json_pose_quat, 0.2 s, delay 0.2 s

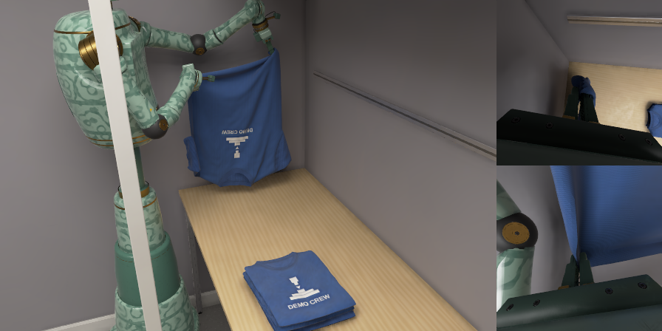R 258 263 623, -8 98 -20, 14 -18 -97, 4. L 627 353 696, 36 21 -91, 14 -98 -17, 6. Base. Camera 404 -1722 1072, 4 91 -41, 100 -6 -4
{"right": {"position": [0.258, 0.263, 0.623], "rotation": [0.633, -0.769, -0.082, -0.014], "gripper": 0.004}, "left": {"position": [0.627, 0.353, 0.696], "rotation": [0.099, -0.975, -0.050, -0.191], "gripper": 0.006}, "base": [0.000, 0.000, 0.000]}

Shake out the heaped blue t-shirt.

{"right": {"position": [0.258, 0.262, 0.623], "rotation": [0.634, -0.769, -0.083, -0.014]}, "left": {"position": [0.626, 0.353, 0.696], "rotation": [0.099, -0.975, -0.051, -0.192], "gripper": 0.007}}
